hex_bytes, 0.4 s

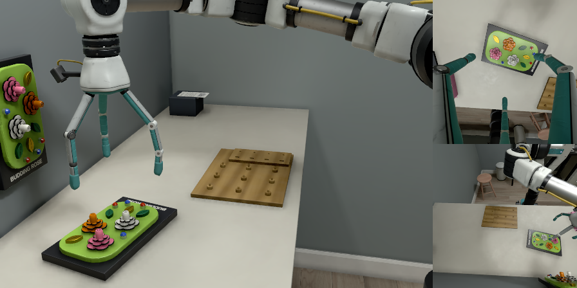R -189 307 710, 0 100 0, 61 0 79, 150, tips 0 -81 199, 71 41 200, -70 40 200. Base. Camera 1260, 0 35 94, 100 1 0

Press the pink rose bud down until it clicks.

done
